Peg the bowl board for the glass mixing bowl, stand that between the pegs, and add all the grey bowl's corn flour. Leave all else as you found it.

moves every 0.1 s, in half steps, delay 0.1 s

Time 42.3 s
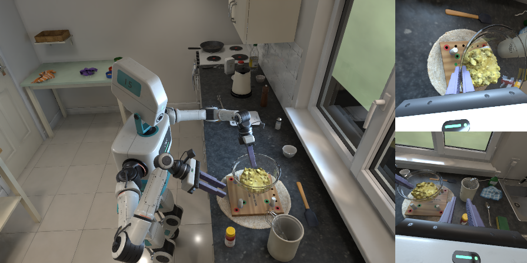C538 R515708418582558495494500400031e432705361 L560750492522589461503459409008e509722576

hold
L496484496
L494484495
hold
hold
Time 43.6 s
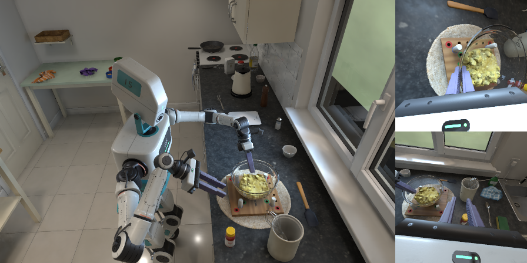C538 R515708418582558495494500400031e432705361 L559763492522589461503459409008e507730578

L497510497
L497502497
L498502496
hold
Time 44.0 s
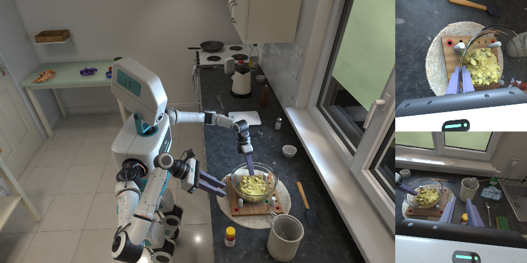C538 R514707418582558495494500400031e432705361 L559765492522589459503458409008e506731579

L498500496
hold
L500508494504500498524
hold
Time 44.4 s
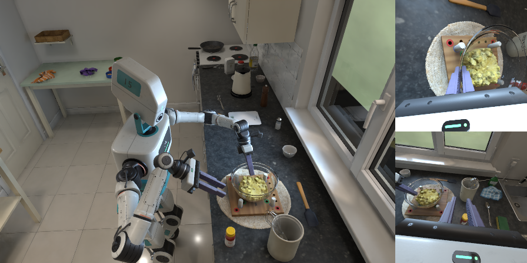C538 R514707418582558495494500400031e432705361 L559765492521589460503458409008e507730578

hold
hold
L499502504
L495490506
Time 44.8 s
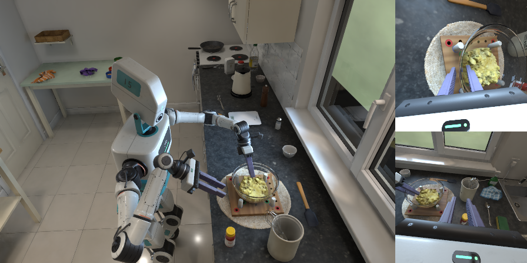C538 R514707418582558495494500400031e432705361 L559766491522589461502459409032e507731578

L492476512
L489456522
L485438529
L481428531
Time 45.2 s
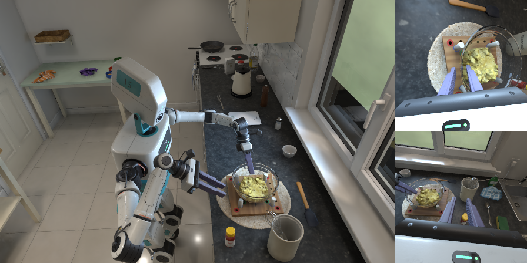C538 R514707418582558495494500400031e432705361 L557759495522589461502459409032e507727581

L481424531501500499522
L479420524507500493500
L477414514512500484540
L475414501517502472540
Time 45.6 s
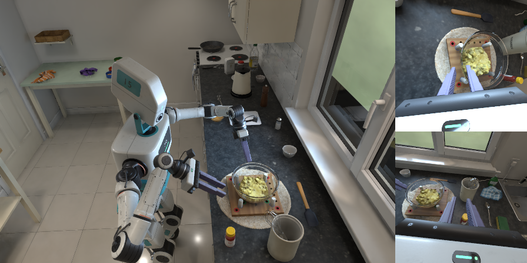C538 R514707418582558495494500400031e432705361 L553741501527589463501462408032e507718584

L478420494519504463540
L484428494520504459540
L490434499519504458533e499436499
L495438503517506459500e494440510
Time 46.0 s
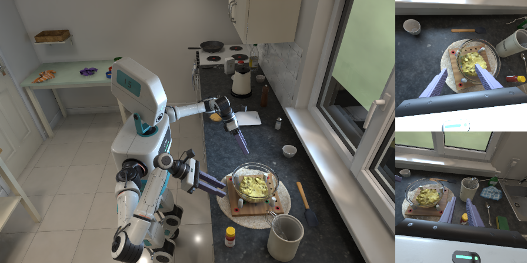C538 R514707418582558495494500400031e432705361 L549724500551582474490476403106e508706582

L496440507516508458500
L496446507516508461500
L498452509513508464500
L498464506511506472500
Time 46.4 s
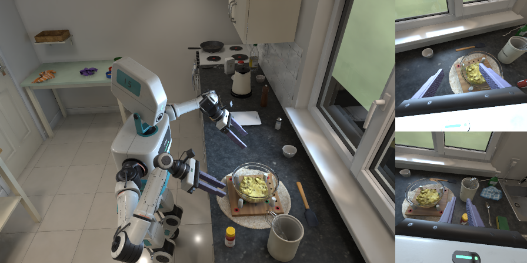C538 R514707418582558495494500400031e432705361 L548712501573566480479493402108e507698583

L499476504506504481503
L500488500502502491500
L500498500
hold
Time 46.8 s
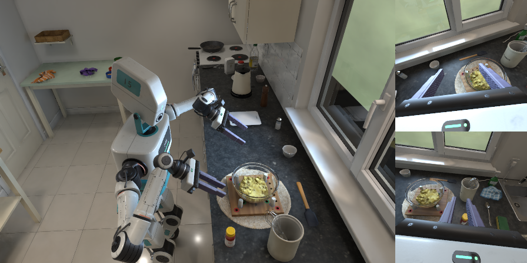C538 R514707418582558495494500400031e432705361 L547707502580557481476500403108e506697584

hold
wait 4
L500502503
L502504504
hold
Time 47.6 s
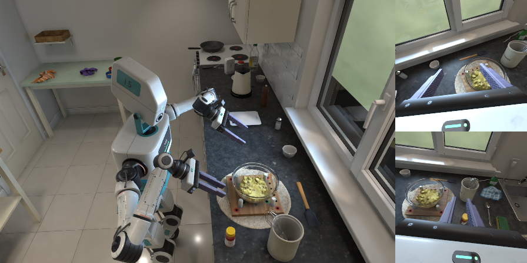C538 R514707418582558495494500400031e432705361 L547707502579558481476500403111e506697584

hold
hold
B499500498
B499500493
B500500486
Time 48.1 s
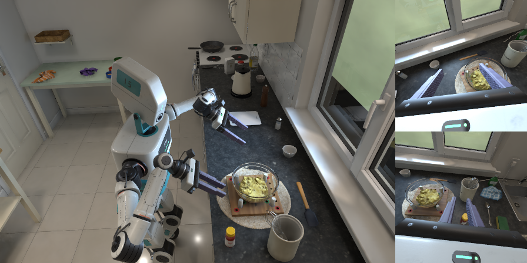C538 R514707417582558495493500400031e431705361 L548708502579558480476500403111e507697584

B501500479
B500500471
R499500499 L500500497 B500500464
B500500457
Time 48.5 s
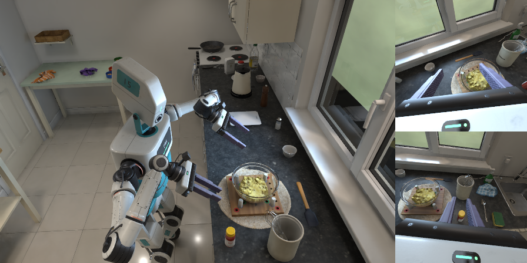C538 R508707410581558489486500401031e419705360 L548708492578558474469500405111e514697575

R499500499500502500500 B500500451
B500500445
B500500439
L499500499500502500500 B500500434
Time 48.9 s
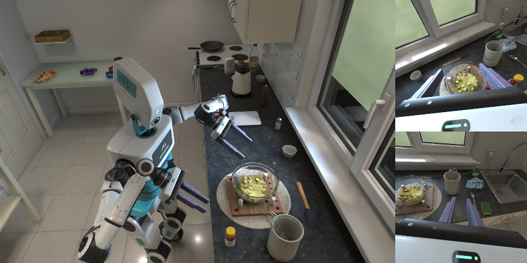C538 R492707396578558475470500405031e396705361 L545708471573558463455500411111e525697557

R499500499 B500500431
B500500427
L500500500 B500500423
B500500421
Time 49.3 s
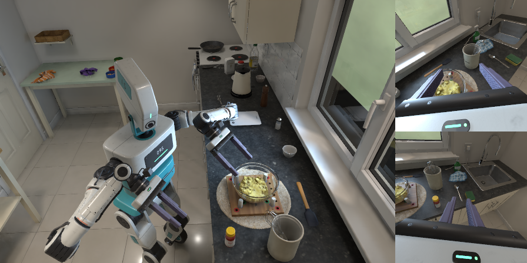C538 R468707382571558459450500413031e366705368 L536708443562558447436500423111e535697531

B500500419
B500500418
B500500417
B500500418
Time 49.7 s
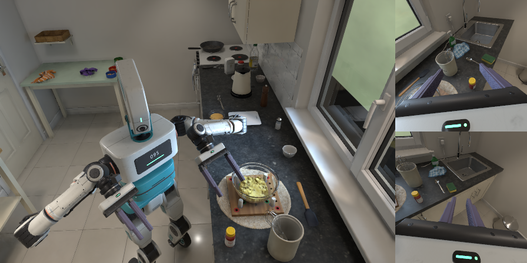C538 R438707372559558443430500429031e335705384 L518708414547558433419500442111e540697500

B500500419
B500500420
B500500422
B500500425
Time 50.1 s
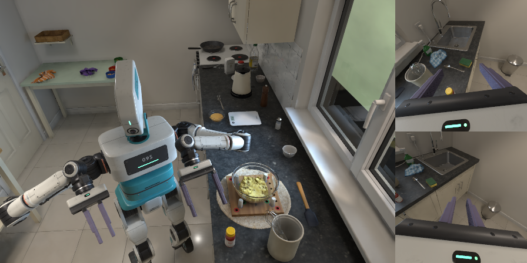C538 R405707370543558430415500448031e309705407 L494708391530558424407500464111e536697469

B500500429
B500500433
B500500438
B500500443
